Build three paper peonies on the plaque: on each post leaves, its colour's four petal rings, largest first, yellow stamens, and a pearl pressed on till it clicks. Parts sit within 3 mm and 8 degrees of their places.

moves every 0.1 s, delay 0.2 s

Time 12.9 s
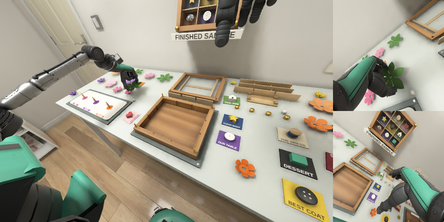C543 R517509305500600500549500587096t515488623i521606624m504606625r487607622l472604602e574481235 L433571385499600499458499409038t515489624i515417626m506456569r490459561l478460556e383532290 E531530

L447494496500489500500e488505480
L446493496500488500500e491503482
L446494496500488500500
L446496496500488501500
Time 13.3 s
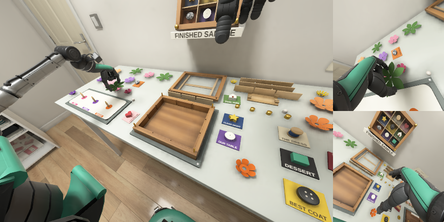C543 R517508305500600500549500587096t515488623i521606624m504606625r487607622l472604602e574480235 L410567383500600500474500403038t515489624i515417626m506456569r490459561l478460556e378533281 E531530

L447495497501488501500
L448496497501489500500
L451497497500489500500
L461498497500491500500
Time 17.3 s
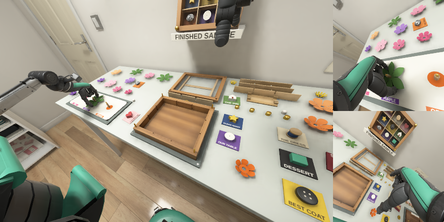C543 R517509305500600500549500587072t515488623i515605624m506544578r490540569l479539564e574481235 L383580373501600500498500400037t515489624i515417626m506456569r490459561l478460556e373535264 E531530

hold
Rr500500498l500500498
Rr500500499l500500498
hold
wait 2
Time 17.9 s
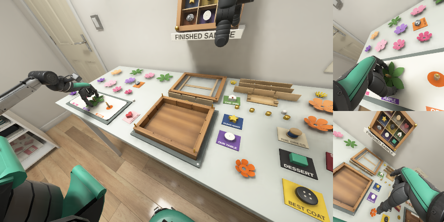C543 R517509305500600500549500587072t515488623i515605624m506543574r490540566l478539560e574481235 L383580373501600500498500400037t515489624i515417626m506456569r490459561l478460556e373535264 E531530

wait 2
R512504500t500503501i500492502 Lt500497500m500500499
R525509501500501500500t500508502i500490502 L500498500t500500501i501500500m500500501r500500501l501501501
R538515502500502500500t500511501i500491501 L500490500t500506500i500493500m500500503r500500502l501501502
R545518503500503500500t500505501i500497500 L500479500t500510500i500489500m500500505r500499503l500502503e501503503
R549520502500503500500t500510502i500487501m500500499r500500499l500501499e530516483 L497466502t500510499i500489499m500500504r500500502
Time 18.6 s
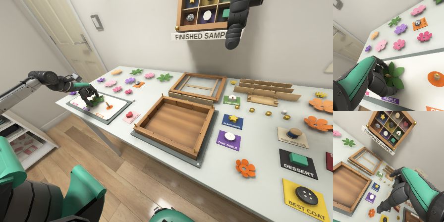C543 R524511305500600500550500587062t515493624i515597626m506543574r490540566l478539560e581484232 L383580373501600500498500400039t515490625i515417626m506456569r490459562l479460556e373535264 E531530

R549521502500503500500t500500499i500499500m499500500r500500499l501500500e528515481 L494456505r500500502l500500502
R549519502500502500500t500504501i500495501m500500499 L492448508500499501500i500498500
R549522502500502500500t500516500i501485500m500500498r500500498l500500498 L492451507r500501502
R549522503500503500500t500500499i500503499m500500501r500500501l500501500 L495459507500499501500
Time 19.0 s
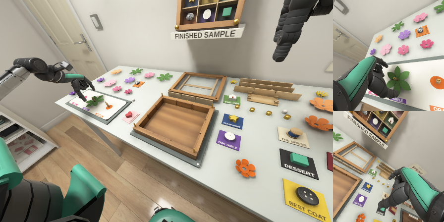C543 R545520307500600500554500584051t515500625i515590626m506543574r490540566l479539559e593491225 L381564374501600500499500400054t515500624i515405625m506456574r490459565l479461559e374534269 E531530

R548522503500503499500t500504500i500497500m501500500r499500500l500500499 L497471505i500501500
R548522502500503499500t500490499i500513499m500500501r500500501l500500501 L498484502
R548522502500503500500t500494499i500507499
R548523502500503500500
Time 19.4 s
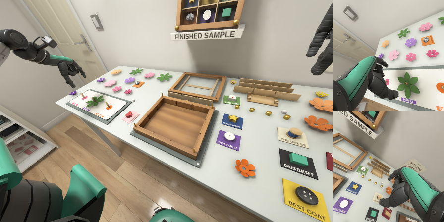C543 R566529308500600500557500583045t515505625i515587626m506543574r490540565l479539559e602500218 L379548377500600500500500400055t515501624i515406626m506456574r490460566l479461559e375532275 E531530

R548523502m500500501e511515484
R548524502500502500500
R547524502500503500500
R547525502500503499500
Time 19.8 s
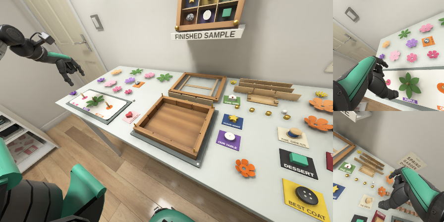C543 R586539309500600500559500581054t515500624i515594625m506543574r490540566l478539559e608507211 L379548377500600500500500400054t515501624i515406626m506456574r490460566l479461559e375532275 E531530

R547525503501503499500
R547525503501503500500
R547525502
R546525502500502500500
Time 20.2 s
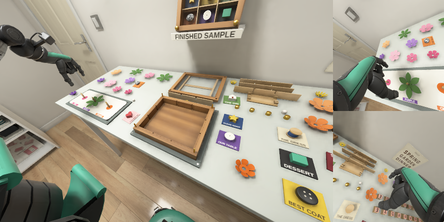C543 R604548311500600500562500578054t515499624i515594625m506543575r490540566l478539559e610513208 L379548377500600500500500400054t515501624i515406626m506456574r490460566l479461559e375532275 E531530

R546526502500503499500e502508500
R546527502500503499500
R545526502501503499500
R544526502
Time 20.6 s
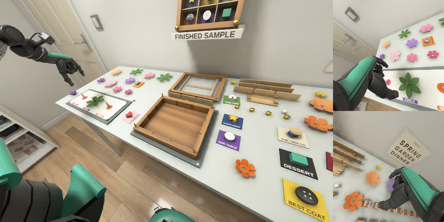C543 R627561312500600500565500576054t515499624i515594625m506543575r490540566l478539559e612518207 L379548377500600500500500400054t515501624i515406626m506456574r490460566l479461559e375532275 E531530

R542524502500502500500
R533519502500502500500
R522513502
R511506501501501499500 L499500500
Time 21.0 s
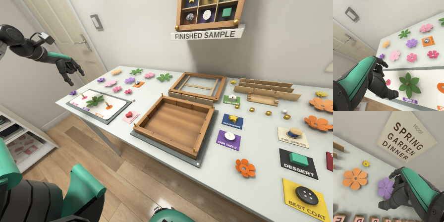C543 R645572313499600499568501573054t515499624i515594625m506543575r490540566l478539559e612523211 L379548377500600500500500400054t515501624i515406626m506456574r490460566l479461559e375532275 E531530

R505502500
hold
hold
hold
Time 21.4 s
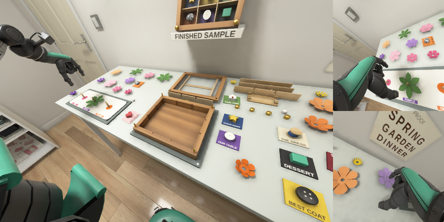C543 R650575313500600500569500573054t515499624i515594625m506543575r490540566l478539559e612524212 L379548377500600500500500400054t515501624i515406626m506456574r490460566l479461559e375532275 E531530

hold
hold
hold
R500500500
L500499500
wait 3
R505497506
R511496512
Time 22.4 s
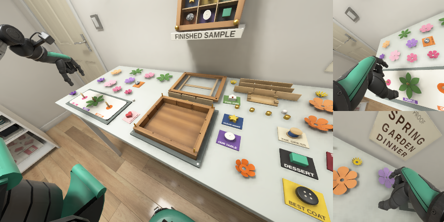C543 R650575313500600500569500573054t515499624i515594625m506543575r490540566l478539559e612524212 L379548377500600500500500400054t515501624i515406626m506456574r490460566l479461559e375532275 E531530

R516497518
R518498520
R515500517
R510500512
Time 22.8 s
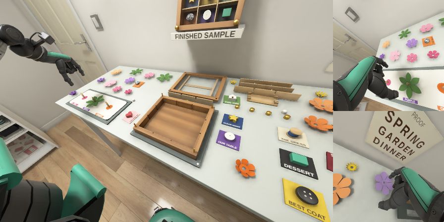C543 R656574320500600500569500573054t515499624i515594625m506543575r490540566l478539559e608525222 L379548377500600500500500400054t515501624i515406626m506456574r490460566l479461559e375532275 E531530

R506501506 L499499499
R503500503
hold
R501500501500500500500
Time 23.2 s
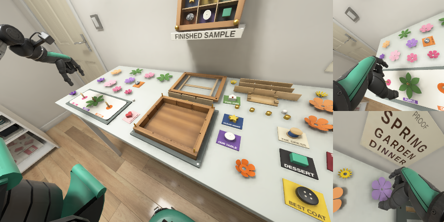C543 R659574324500600500569500573054t515499624i515594625m506543575r490540566l478539559e606526229 L378548377500600500500500400054t515501624i515406626m506456574r490460566l479461559e375532275 E531530

R501500500
hold
hold
hold
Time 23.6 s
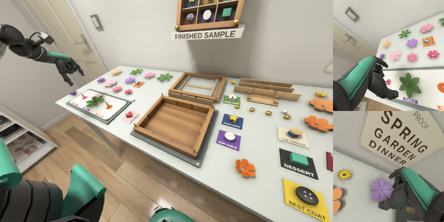C543 R659574324500600500569500573054t515499624i515594625m506543575r490540566l478539559e605526229 L378548377500600500500500400054t515501624i515406626m506456574r490460566l479461559e375532275 E531530

R500507499501500499500
R500515499502500498500
R500518499
R500514500
R500507500
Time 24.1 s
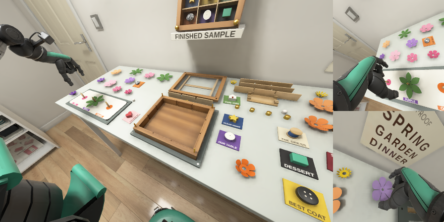C543 R659578324502600502569498573054t515499624i515594625m506543575r490540566l478539559e607528227 L378548377500600500500500400054t515501624i515406626m506456574r490460566l479461559e375532275 E531530

hold
hold
R500500500
hold
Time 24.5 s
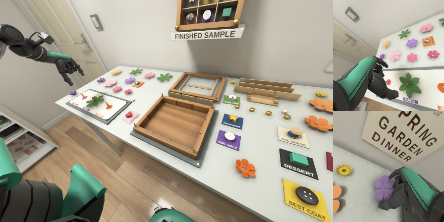C543 R659581324502600502569497573054t515499624i515594625m506543575r490540566l478539559e607529227 L378548377500600500500500400054t515501624i515406626m506456574r490460566l479461559e375532275 E531530

Rt500503500i500496500
R500500500t500509500i500490500
Rt500512500i500487500
Rt500512500i500494500
R500500500t500502500m500500499
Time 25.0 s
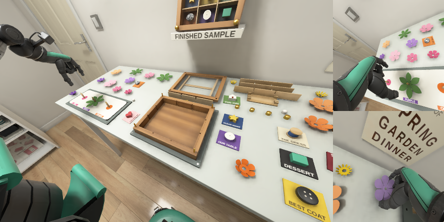C543 R659581324502600502569498573045t515505624i515587625m506543575r490540566l478539559e607529228 L378548377500600500500500400054t515501624i515406626m506456574r490460566l479461559e375532275 E531530

Ri500496500m500500498r500500499l501500499
Rm500500497r500500498l501500498
Rm500500497r500500497
R499498500t500503500l500500498
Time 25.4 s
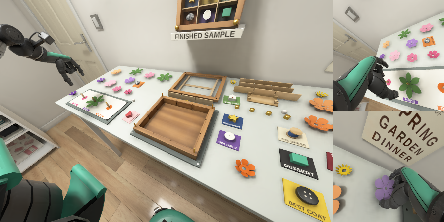C543 R659581324502600502569498573045t515505624i515586625m506544573r490540565l479539558e607529228 L378548377500600500500500400054t515501624i515406626m506456574r490460566l479461559e375532275 E531530

R498491499
R495483496
R485478490
R475476484
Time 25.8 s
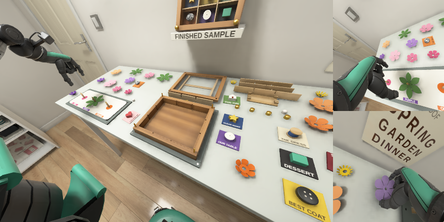C543 R658578324502600502569498573044t515505624i515586625m506544571r490540563l479539557e607527226 L378548377500600500500500400054t515501624i515406626m506456574r490460566l479461559e375532275 E531530

R468476480e509482466
R464477478499500501500e507485468
R462481478498500502500e505491471
R464485479e504495476
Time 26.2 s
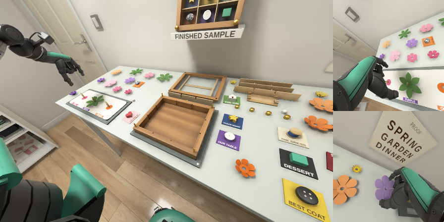C543 R646568316502600502569497573044t515505624i515586625m506544571r490540563l479539556e611521213 L378548377500600500500500400054t515501624i515406626m506456574r490460566l479461559e375532275 E531530

R471489483e502494480
R479494487499499501500e501496486
R489497493e501500494
R496499498499500501500e500501499
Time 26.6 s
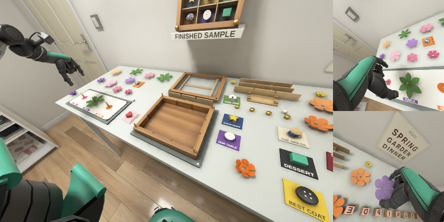C543 R633563308501600501568499573044t515505624i515586625m506544571r490540563l479539556e612519204 L378548377500600500500500400054t515501624i515406626m506456574r490460566l479461559e375532275 E531530

hold
Rt499504500i500496500m500500499r500501499
hold
B500504500
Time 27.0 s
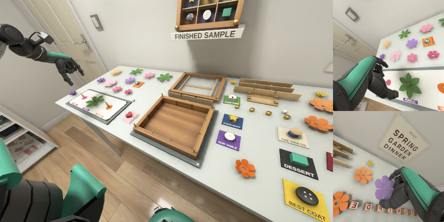C543 R632563308500600500568500573044t515505624i515586625m506544571r490540563l479539556e612519203 L378548377500600500500500400055t515501624i515406626m506456574r490460566l479461559e375532275 E531530

B500511500
B500520500
L497502501500500500500 B500529500
B500536500
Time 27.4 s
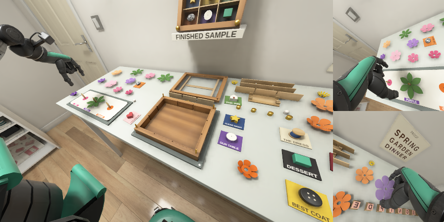C543 R632564308500600500568500573043t514506624i515585625m506544570r490541562l479539556e611519204 L378547377500600500500500400055t515501624i515406626m506456574r490460566l479461559e375532275 E531530

B500542500
B500548500
B500553499
B500557499
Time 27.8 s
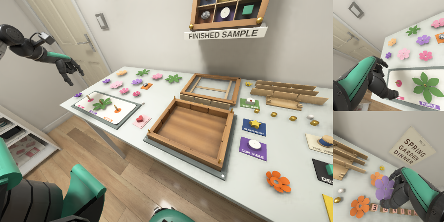C543 R632563308500600500568500573043t514506624i515585625m506544570r490541562l479539556e612519204 L378547377500600500500500400055t515501624i515406626m506456574r490460566l479461559e375532275 E531530

B500561500
B500563500
B500563500
Rt501504500 B500563500
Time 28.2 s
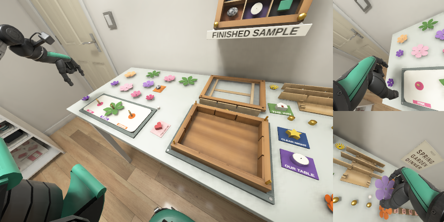C543 R632563308500600500568500573043t514506624i515585625m506544570r490541562l479539556e612519203 L378548377500600500500500400055t515501624i515406626m506456574r490460566l479461559e375532275 E531530

B499562500
B499559499
B500555500
B500551500
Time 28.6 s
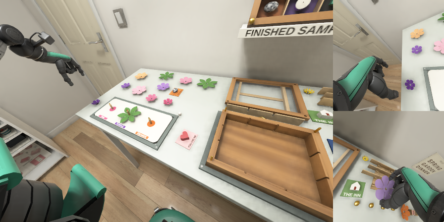C543 R632563308500600500568500573043t515507624i515585625m506544570r490541562l479539556e613519203 L379548377500600500500500400055t515501624i515406626m506456574r490460566l479461559e376532275 E531530

B500546500
B500539499
B500532500
B500524500
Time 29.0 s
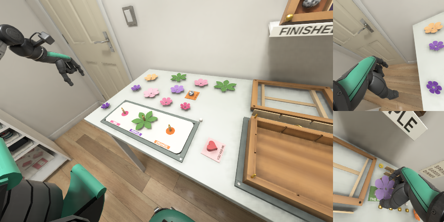C543 R632563308500600500568500573043t515507624i515585625m506544570r490541562l479539556e613519203 L379548377500600500500500400055t515501624i515406626m506456574r490460566l479461559e376532275 E531530

B500516500
B500508500
hold
hold
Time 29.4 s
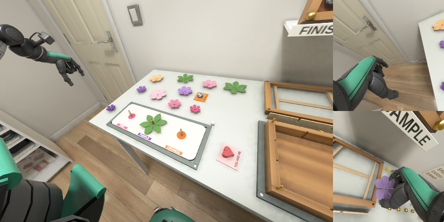C543 R632563308500600500568500573043t515507624i515585625m506544570r490541562l479539556e613519203 L379548377500600500500500400055t515501624i515406626m506456574r490460566l479461559e376532275 E531530

hold
hold
hold
R487498502500497500500
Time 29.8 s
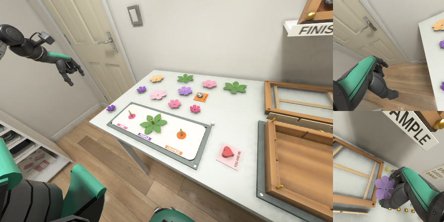C543 R632563308500600500568500573043t515507624i515585625m506544570r490541562l479539556e612519203 L379548377500600500500500400055t515501624i515406626m506456574r490460566l479461559e375532275 E531530

R474497504500494500500
R461496506500491500500
R452496508500489500500
R447496509500488500500
